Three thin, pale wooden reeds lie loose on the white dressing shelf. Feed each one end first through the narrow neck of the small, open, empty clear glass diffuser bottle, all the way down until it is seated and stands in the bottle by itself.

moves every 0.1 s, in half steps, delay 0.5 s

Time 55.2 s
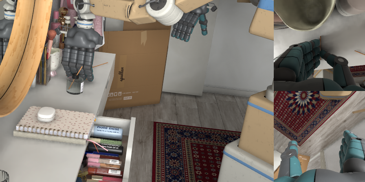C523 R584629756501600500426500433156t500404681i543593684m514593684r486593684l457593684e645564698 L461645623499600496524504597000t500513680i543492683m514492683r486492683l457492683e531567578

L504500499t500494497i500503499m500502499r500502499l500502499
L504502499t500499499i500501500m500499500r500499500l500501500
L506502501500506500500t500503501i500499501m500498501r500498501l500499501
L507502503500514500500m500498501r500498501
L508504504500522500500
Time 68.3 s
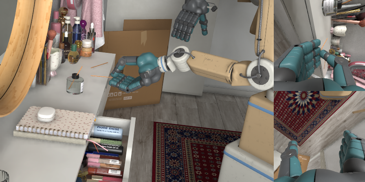C523 R585629756501600499426500433156t500404681i543593684m514593684r486593684l457593684e644564698 L497645622414545525457411513000t500513679i543494683m514494683r486494683l457494683e613603548

L497474507510486490500
L493466507517480486500
L489462505520478483500
L487462499520476480500
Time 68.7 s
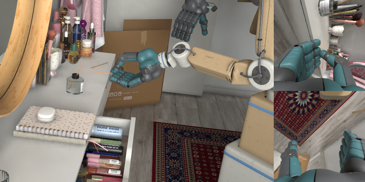C523 R585629756501600499426500433156t500404681i543593684m514593684r486593684l457593684e644564698 L497642623414545525457411513000t500513680i543494683m514494683r486494683l457494683e614603548

L485462496520476480500
L482462496522476482500
L481462494522476482500
L480462492520476480500
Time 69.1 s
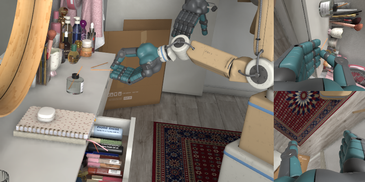C523 R585629756501600500426500433156t500404681i543593684m514593684r486593684l457593684e644564698 L496637624415549521451413503000t500513680i543494683m514494683r486494683l457494683e612603551

L477462489520476480500
L475462489520476480500
L475464486520476480500
L474466484519476482500
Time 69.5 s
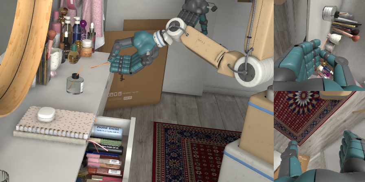C523 R585629756501600499426500433156t500404681i543593684m514593684r486593684l457593684e644564698 L492629623420558515440423480000t500513680i543494683m514494683r486494683l457494683e603604553

L473466483519476482500
L473468480520476480500
L472470478520476480500
L471472477520478480500
